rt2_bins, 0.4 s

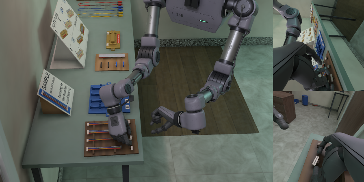R 607 -22 11, -27 29 -92, 88 47 -11, 21, tips 15 21 109, 23 71 109, 5 43 74, -11 40 66, -27 38 59. L 554 61 85, 43 -60 -67, 73 67 -13, 19, tips 15 -23 124, 23 -70 126, 5 -44 74, -11 -40 66, -27 -37 59. Base. Camera 1525 556 1146, -67 -40 -62, -52 86 1

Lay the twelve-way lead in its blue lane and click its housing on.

0 132 118 157 125 126 128 219 128 132 128 127 125 128 128 128 128 128 128 128 128 128 128 128 127 128 128 128 128 207 129 128 128 128 128 128 128 128 128 128 128 128 128 128 128 128 128 128
